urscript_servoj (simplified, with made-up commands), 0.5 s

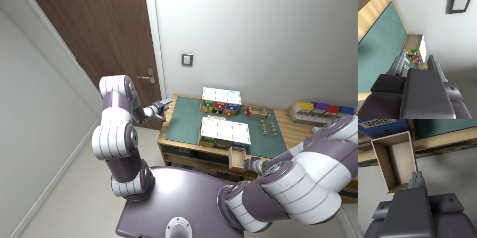R joints 44 16 42 127 -37 -24 -9, 283 -333 106, 34 0 -94, 1 -100 0, 2. L joints 20 24 38 106 -53 -64 85, 539 195 243, 83 -46 -31, 14 -37 92, 60. Torso joints 788. Base. Camera 13 15 825, 58 12 -81, 20 -98 0
right: servoj([0.7766, 0.2749, 0.7336, 2.2217, -0.6419, -0.4120, -0.1518])
right: rq_move(249)
left: servoj([0.3535, 0.4189, 0.6627, 1.8482, -0.9223, -1.1223, 1.4837])
left: rq_move(93)
set_torso([0.788])
set_base([0.000, 0.000, 0.0000])

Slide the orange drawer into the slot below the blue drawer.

right: servoj([0.7588, 0.3257, 0.8749, 2.0868, -0.5549, -0.4621, -0.2275])
right: rq_move(255)
left: servoj([0.3529, 0.4301, 0.6323, 1.8710, -0.9202, -1.1249, 1.4799])
set_torso([0.786])
